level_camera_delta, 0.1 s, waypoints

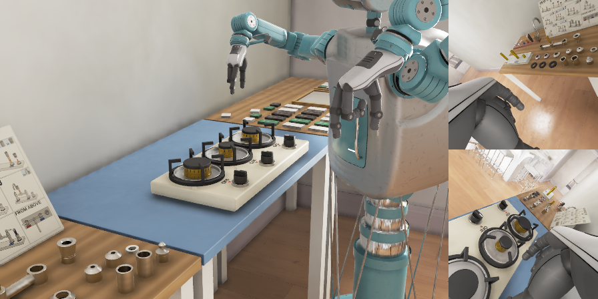R 37 396 1771, 0 100 0, -39 0 -92, 47, tips 16 4 124, 15 89 126, 7 43 74. L 231 285 939, 0 100 0, 87 0 49, 48, tips 15 -3 124, 15 -90 126, 6 -43 74. Base. Camera 628, -1 33 95, 100 2 0

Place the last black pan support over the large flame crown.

done
